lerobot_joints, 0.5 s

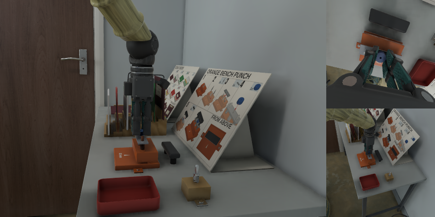R joints 139 7 38 102 -37 -53 46, 697 39 98, 0 0 -100, 10 -100 0, 22. Torso joints 414. Camera 673 -664 287, 12 98 -18, 99 -11 3
{"j1.pos": 139.0, "j2.pos": 7.2, "j3.pos": 38.5, "j4.pos": 102.0, "j5.pos": -36.9, "j6.pos": -52.9, "j7.pos": 46.3, "grip.pos": 20, "t1.pos": 414.2}

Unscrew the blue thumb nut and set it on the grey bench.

{"j1.pos": 139.4, "j2.pos": 8.0, "j3.pos": 39.3, "j4.pos": 101.8, "j5.pos": -37.1, "j6.pos": -54.3, "j7.pos": 45.9, "grip.pos": 13, "t1.pos": 413.8}
